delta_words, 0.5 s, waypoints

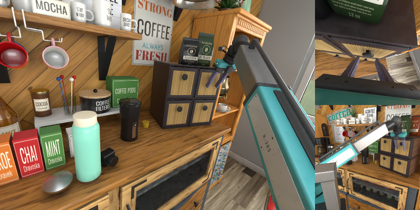R 354 150 884, -16 89 43, 94 0 34, 60. Camera 446, 3 33 94, 100 -10 0

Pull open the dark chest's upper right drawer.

R left 4 up 41 away 7 tipaway 0
